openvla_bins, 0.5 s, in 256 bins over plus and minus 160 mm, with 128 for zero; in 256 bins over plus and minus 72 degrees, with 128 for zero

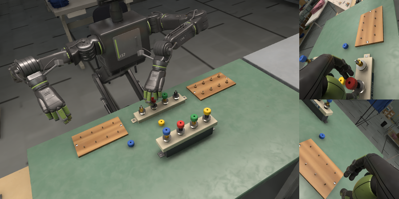R -331 68 865, 9 73 68, 67 46 -59, 25, tips 15 27 125, 23 66 125, 6 67 125, -10 41 66, -21 38 59. L 15 -3 990, 11 73 67, 46 -63 62, 35, tips 15 -22 125, 23 -72 125, 6 -72 125, -10 -42 64, -21 -39 58. Base. Camera 743, -10 -74 -67

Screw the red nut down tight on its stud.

128 128 128 128 128 128 66 128 128 128 128 128 128 128 128 128 128 128 128 128 128 128 127 128 127 119 63 69 92 128 128 128 128 128 128 128 128 128 128 129 129 128 128 129 128 128 128
